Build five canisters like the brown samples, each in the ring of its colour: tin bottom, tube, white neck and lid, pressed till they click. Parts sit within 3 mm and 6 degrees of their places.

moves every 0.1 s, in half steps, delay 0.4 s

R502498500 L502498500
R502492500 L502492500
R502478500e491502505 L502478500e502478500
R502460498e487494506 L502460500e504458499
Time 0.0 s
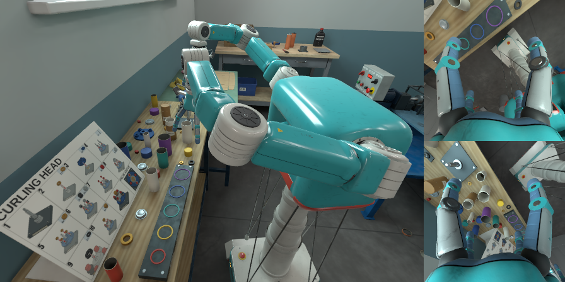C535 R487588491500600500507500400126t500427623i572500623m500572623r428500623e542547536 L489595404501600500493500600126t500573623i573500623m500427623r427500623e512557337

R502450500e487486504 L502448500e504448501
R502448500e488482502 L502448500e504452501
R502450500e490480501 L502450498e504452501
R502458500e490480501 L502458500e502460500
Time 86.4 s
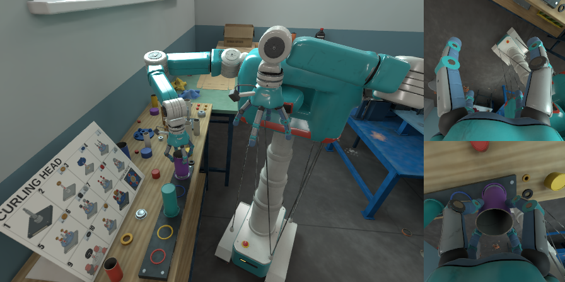C535 R470639420503600500588498547050t500468622i532500622m500532622r468500622e443566484 L533578377500600501412500547126t500573623i573500623m500427623r427500623e603539361

R500506500
hold
hold
R502496502
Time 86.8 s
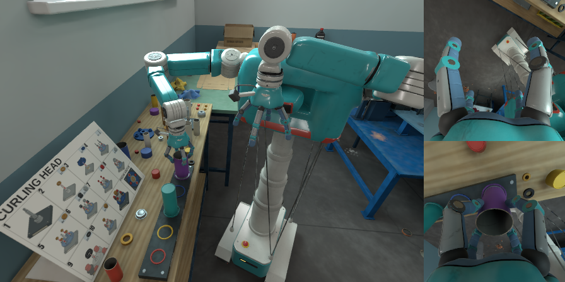C535 R469640420503600500590498543050t500468622i532500622m500532622r468500622e443567484 L533578377500600501412500547126t500573623i573500623m500427623r427500623e603539361

R501490504500502500500
R502488502500512500500e500490500
R502488502500520500500e500488498
R500492502498522502500
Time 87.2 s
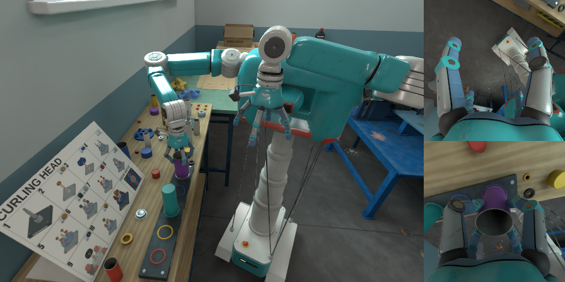C535 R469640420503600500590497543050t500468622i532500622m500532622r468500622e443568484 L533578377500600501412500547126t500573623i573500623m500427623r427500623e603539361

R500498502498518500500
R500502500500510500500
R502506500
R502508500
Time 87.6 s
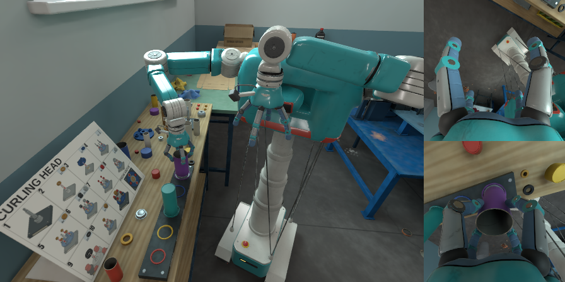C535 R470639420503600500594497533050t500468622i532500622m500532622r468500622e443566484 L533578377500600501412500547126t500573623i573500623m500427623r427500623e603538361

R500506502
R500504502
R502502502
hold
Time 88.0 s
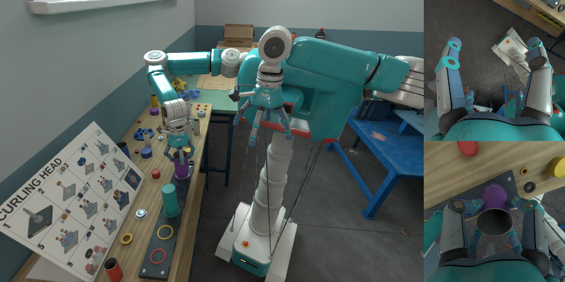C535 R470640420503600500596498527050t500468622i532500622m500532622r468500622e443566484 L533578377500600501412500547126t500573623i573500623m500427623r427500623e603538361

hold
hold
R502504502m499474490r526499489
R502512502
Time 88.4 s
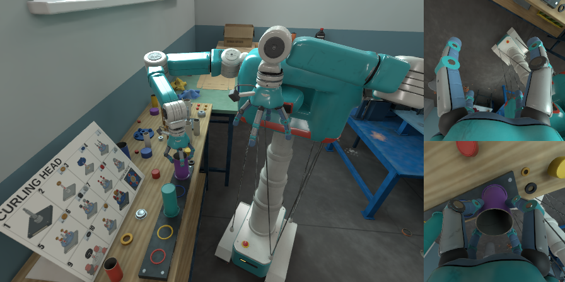C535 R469641420502600500596498527050t500468622i532500622m500532622r468500622e443567484 L533578377500600501412500547126t500573623i573500623m500427623r427500623e603538361

R500514502
R498518502
R498522502
R500524502
hold
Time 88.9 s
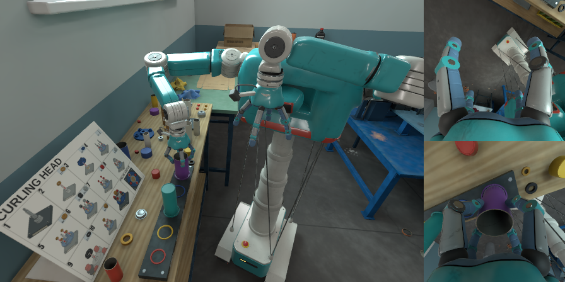C535 R470642420502600499596498527050t500468622i532500622m500532622r468500622e443567484 L533578377500600501412500547126t500573623i573500623m500427623r427500623e603538361

hold
hold
R500510502t500513496i480500494m500480494r519500494
R502500502500500500500t500505499i493500499m500493499r507500499
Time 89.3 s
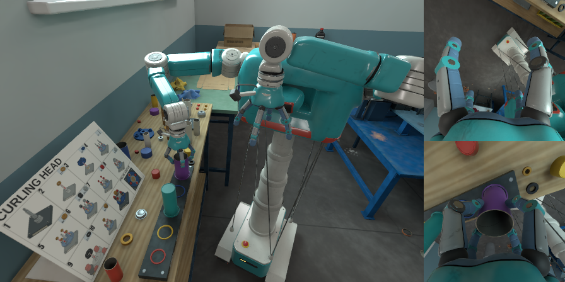C535 R470643420502600499596498527050t500469622i532500622m500532622r468500622e443568484 L534578377500600501412500547126t500573623i573500623m500427623r427500623e603538361

R502498502t500499500i501500500m500501500r499500500
R500498502t500498500i502500500m500502500r499500500
Rt500497500i502500500m500502500r498500500
R502498500t500497500i503500500m500503500r497500500
Rt500490500i510500500m500510500r489500500
